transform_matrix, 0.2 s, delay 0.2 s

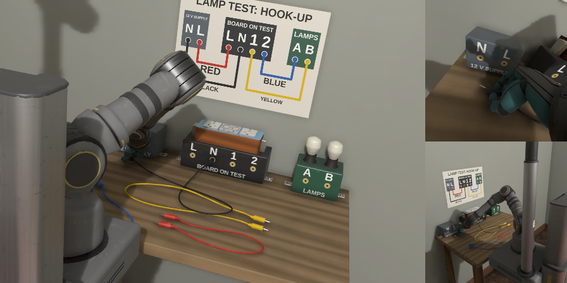R 592 110 12, 12 46 -88, 95 -32 -3, 2, tips 15 27 90, 16 47 91, 6 37 55. Base. Camera -638 -376 596, 92 19 -35, 25 -96 13
matrix: 0.302 0.945 0.125 0.592 0.829 -0.325 0.456 0.110 0.471 -0.034 -0.881 0.012; gripper: 0.002; thumb: 0.015 0.027 0.090; index: 0.016 0.047 0.091; middle: 0.006 0.037 0.055
base: 0.000 0.000 0.000

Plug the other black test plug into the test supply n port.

matrix: 0.601 0.745 0.289 0.590 0.649 -0.666 0.368 0.121 0.467 -0.034 -0.884 0.051; gripper: 0.000; thumb: 0.016 0.033 0.088; index: 0.017 0.041 0.089; middle: 0.006 0.037 0.054
